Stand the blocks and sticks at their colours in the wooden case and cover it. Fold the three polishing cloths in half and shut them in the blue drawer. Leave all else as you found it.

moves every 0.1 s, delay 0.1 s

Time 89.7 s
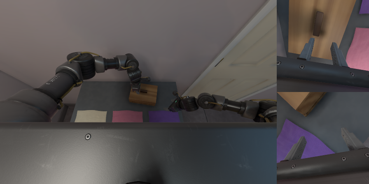C563 R557687313470590530571500571088e635601271 L498677339514599498482500402042e435587324 E500563

hold
hold
B497500500
B489500500
R500499499 B477500500
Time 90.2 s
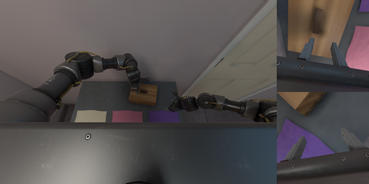C563 R557687313470590530571500571088e635601271 L497677339514599498482500402042e433587323 E500563

B464500500
B453500501
B444500501
B439500501
B434500501
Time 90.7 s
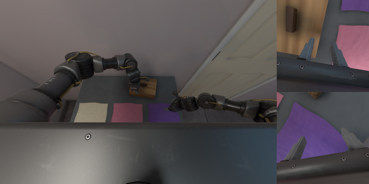C563 R557687313470590530571500571088e635600271 L497676339514599498482500402042e433587324 E500563

B434500501
B437500500
L500500500 B439500500
B446500500
B456500501
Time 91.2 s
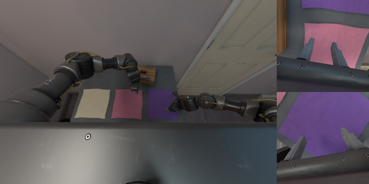C563 R557687314470590530571500571088e635601272 L497676339514599498482500402042e434587324 E500563

B466500501
B477500500
B490500500
hold
hold
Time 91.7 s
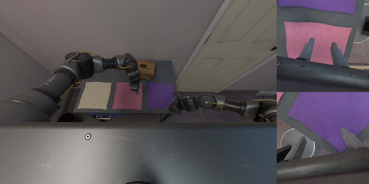C563 R557687314470590531571500571088e635601273 L497676339514599498482501402042e434587325 E500563

hold
hold
hold
hold
hold
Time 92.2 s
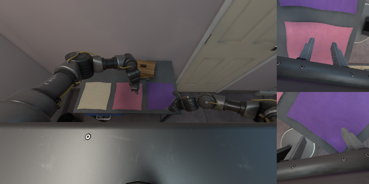C563 R557687314470590530571500571088e635600272 L497676339514599498482500402042e434587324 E500563

hold
hold
hold
L493502491
L486506483501500500500
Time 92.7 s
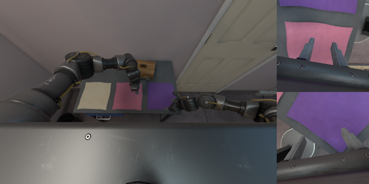C563 R557687313470590530571500571088e635600271 L497677339514599498482500402042e434587324 E500563

L477510474502500500500
L473512468502499500500
L468514462502499500500
L466516459502499500500
L465516457502500500500
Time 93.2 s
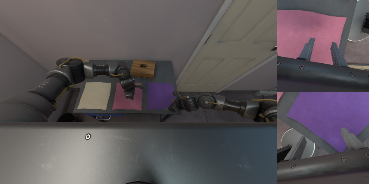C563 R557687313470590530571500571088e635600271 L487681326514599501483503401042e420592320 E500563

L465516457502500500500
L465516458502499500500e465513480
L465516458502499500500
L465515458503499501500
L465516458503500501500
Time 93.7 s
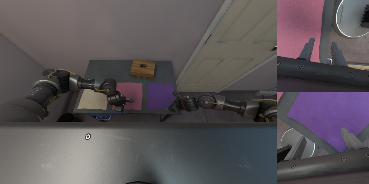C563 R557687313470590530571500571088e635601271 L469689305514599505484507401042e401600310 E500563

L465517461503499500500
L463520462504499500497
L462523468507498500500e454510454
L461526473510498500500e453509444
L461528482512497500494e456510436
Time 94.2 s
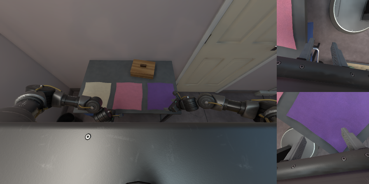C563 R557687313470590530571500571088e635601271 L451699286513598512486514402041e382607292 E500563

L462528488513496501500e466512435
L463529494514496501496e479514439
L461532497517496501500e491517445
L462531503519496501500e502519457
L468526508521495501500e511521469
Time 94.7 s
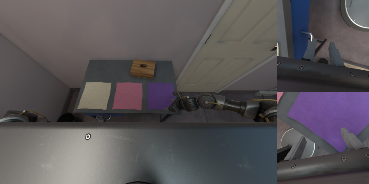C563 R557687314470590530571500571088e635600272 L433713280509594533492534406031e368613263 E500563

L477518514520495501500
L485513517519496501500
L490509518516496501500
L494507516514497501500
L495505513512497501500
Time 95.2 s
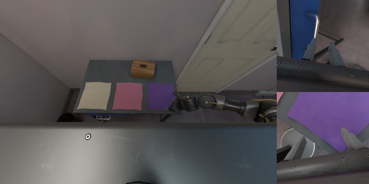C563 R557687313470590530571500571088e635600271 L420723285504580560497560420031e374622252 E500563

L496504510509498501500
L497503507506498500500
L499501504503499500500
hold
hold
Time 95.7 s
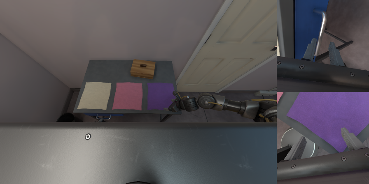C563 R557687313470590530571500571088e635601271 L418724289501571571499571429031e380627248 E500563

hold
L502502506
L503504512
L503508516
L501510514
L500510513
